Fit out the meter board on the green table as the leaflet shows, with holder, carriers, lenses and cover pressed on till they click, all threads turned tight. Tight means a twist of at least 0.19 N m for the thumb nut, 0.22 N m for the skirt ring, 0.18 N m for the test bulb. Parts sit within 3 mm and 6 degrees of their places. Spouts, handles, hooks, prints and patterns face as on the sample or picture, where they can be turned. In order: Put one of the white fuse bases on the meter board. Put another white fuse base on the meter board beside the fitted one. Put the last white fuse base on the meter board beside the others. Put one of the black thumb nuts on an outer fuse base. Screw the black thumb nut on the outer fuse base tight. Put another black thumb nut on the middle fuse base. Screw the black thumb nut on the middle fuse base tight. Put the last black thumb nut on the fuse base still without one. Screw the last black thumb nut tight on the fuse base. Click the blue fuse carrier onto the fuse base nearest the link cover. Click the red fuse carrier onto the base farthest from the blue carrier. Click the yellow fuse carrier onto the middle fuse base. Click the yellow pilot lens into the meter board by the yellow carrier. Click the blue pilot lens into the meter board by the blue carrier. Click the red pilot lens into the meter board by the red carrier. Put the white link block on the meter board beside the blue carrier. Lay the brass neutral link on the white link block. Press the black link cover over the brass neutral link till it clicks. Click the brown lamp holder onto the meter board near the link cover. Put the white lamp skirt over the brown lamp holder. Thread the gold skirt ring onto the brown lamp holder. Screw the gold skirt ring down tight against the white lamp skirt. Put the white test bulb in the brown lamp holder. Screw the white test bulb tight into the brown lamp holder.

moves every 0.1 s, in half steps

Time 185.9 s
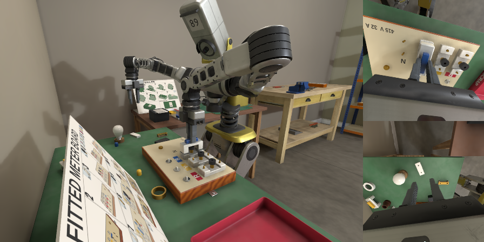C516 R434546496500600500574500567032e454494565 L508568413500600500549499413015e549490358

L500518500
L500524500
L500526500
L500526500
hold
hold
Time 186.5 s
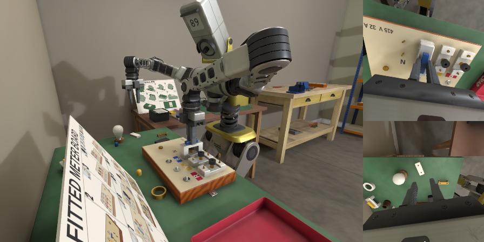C516 R434546497500600500574500567032e454494565 L508570413500600499549500413015e548491358

L500522500
L500516500
L500510500
L500506500
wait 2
L500500500
L500498500
hold
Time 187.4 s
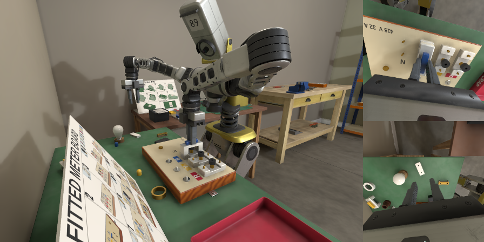C516 R433546496500600500574500567032e454494565 L508570413500600499549500413015e548491358

hold
L500498500500498500510
L500498500500498500508e501492501
hold
hold
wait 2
